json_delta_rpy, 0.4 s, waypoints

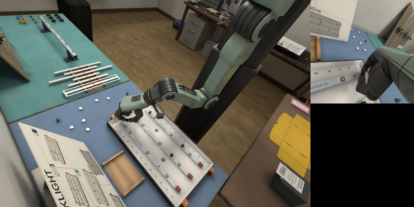R 454 -192 847, 3 -5 -100, 63 -78 6, 1, tips 22 40 129, 24 68 131, 8 52 84, -13 49 75. Base. Camera 815 106 1469, -63 -32 -70, -64 74 23

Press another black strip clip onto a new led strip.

{"arm": {"position": {"x": -2.9, "y": 4.7, "z": -2.3}, "rotation": {"roll": 0.4, "pitch": 0.2, "yaw": 0.0}, "grip": 0.00, "thumb": {"thumb_x": 0.3, "thumb_y": 2.4, "thumb_z": -0.7}, "index": {"index_x": 1.1, "index_y": -2.9, "index_z": -1.4}, "middle": {"middle_x": 0.0, "middle_y": 0.1, "middle_z": -0.2}, "ring": {"ring_x": 0.0, "ring_y": -0.5, "ring_z": -0.2}}}
